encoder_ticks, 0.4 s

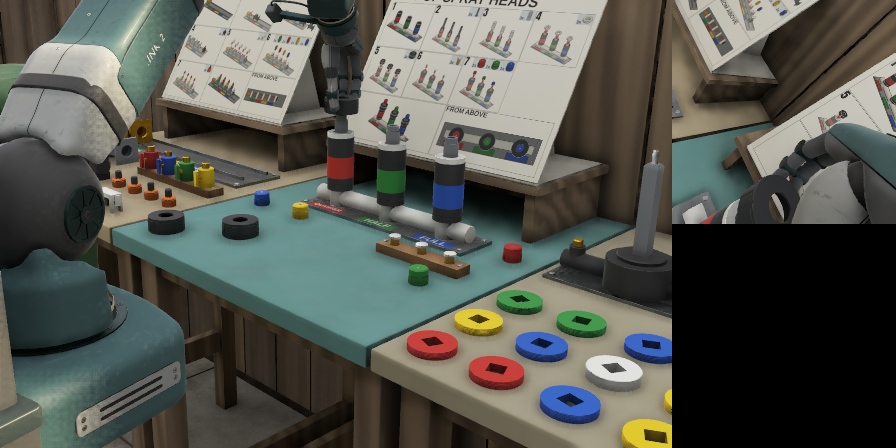R joints -12 44 58 42 -2, 770 165 185, 0 -2 -100, 97 24 0, 48, tips 15 13 124, 24 76 125, 6 76 125. Torso joints 526. Base. Camera -337 -580 413, 78 53 -32, 57 -82 1
1912,2545,2709,2520,2023,48,15,13,124,24,76,125,6,76,125,526,0,0,2048

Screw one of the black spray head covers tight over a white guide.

1910,2549,2713,2513,2007,33,17,34,121,23,65,123,6,65,122,526,0,0,2048
